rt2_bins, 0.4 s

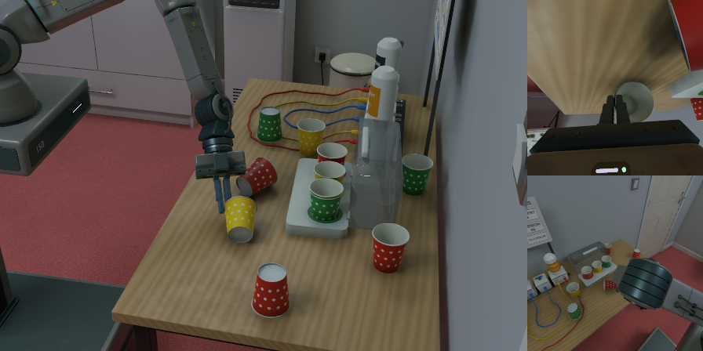R 589 -72 42, 25 -65 -72, 94 33 3, 4. Base. Camera 857 -1207 856, -13 84 -53, 99 17 2

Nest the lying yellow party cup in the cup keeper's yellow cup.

0 129 130 161 148 134 116 255 128 128 128
